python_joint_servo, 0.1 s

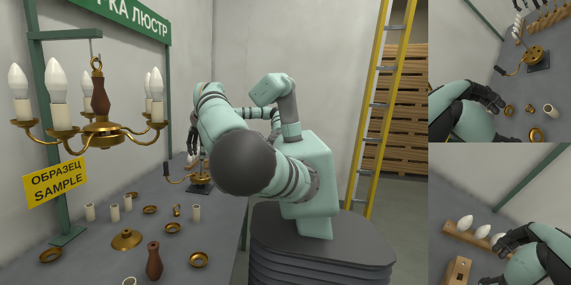R joints 82 114 -66 109 103 -70 69, 500 -487 189, 1 3 -100, 91 -42 0, 38, tips 13 14 105, 20 65 106, 6 65 106. L joints 126 97 -68 133 139 -80 49, 377 164 302, 0 0 -100, -71 71 0, 46, tips 13 -10 105, 20 -69 105, 5 -69 105. Torso joints 154. Base. Camera 170 772 498, 24 -94 -24, -97 -25 2
right.servo_j([1.439, 1.997, -1.149, 1.910, 1.795, -1.226, 1.211])
right.gripper.move(0.038)
right.move_thumb(0.013, 0.014, 0.105)
right.move_index(0.020, 0.065, 0.106)
right.move_middle(0.006, 0.065, 0.106)
left.servo_j([2.191, 1.686, -1.192, 2.321, 2.430, -1.403, 0.856])
left.gripper.move(0.046)
left.move_thumb(0.013, -0.010, 0.105)
left.move_index(0.020, -0.069, 0.105)
left.move_middle(0.005, -0.069, 0.105)
torso.move(0.154)
base.move(0.000, 0.000, 0.000)

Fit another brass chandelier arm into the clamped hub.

right.servo_j([1.413, 2.024, -1.148, 1.877, 1.775, -1.282, 1.325])
left.move_middle(0.005, -0.068, 0.105)
